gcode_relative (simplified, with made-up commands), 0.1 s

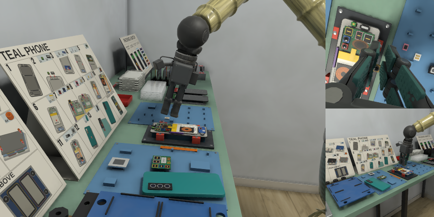R 627 172 69, 20 8 -98, 36 -93 0, 12. Camera 309 859 338, 42 -84 -34, -89 -46 4

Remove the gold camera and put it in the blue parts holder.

G91 G1 X-4.3 Y-17.3 Z-4.8 A0.0 B0.0 C0.0 S7.3
